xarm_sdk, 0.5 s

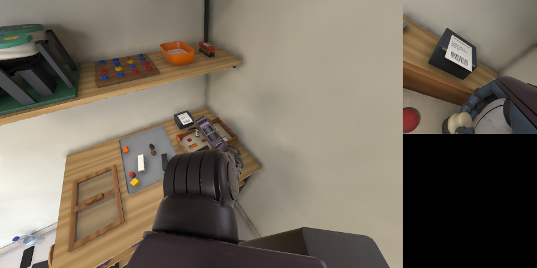R 154 -663 100, 2 -1 -100, 24 -97 2, 15, tips 13 25 104, 20 53 106, 6 52 106, -9 36 47, -18 35 43. Base. Head -83 49. Camera 58 -82 754, 8 -65 -75, -99 -12 0
arm.set_servo_cartesian([153.9, -663.3, 99.9, 179.0, -1.0, 13.8])
arm.set_gripper_position(158)
arm.move_thumb(12.7, 24.6, 104.5)
arm.move_index(20.0, 52.8, 105.6)
arm.move_middle(5.6, 51.6, 105.6)
arm.move_ring(-9.0, 36.1, 47.1)
arm.move_little(-18.2, 35.1, 42.9)
base.move(0.0, 0.0, 0.0)
head.move(-83.0, 48.7)

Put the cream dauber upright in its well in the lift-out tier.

arm.set_servo_cartesian([152.6, -665.2, 90.6, 178.9, -2.2, 13.5])
arm.set_gripper_position(1)
arm.move_thumb(13.7, 34.9, 102.3)
arm.move_index(18.9, 46.8, 103.7)
arm.move_middle(5.6, 47.5, 104.1)
arm.move_ring(-9.1, 36.3, 46.8)
arm.move_little(-17.8, 35.1, 42.9)
base.move(0.2, 0.1, 0.0)
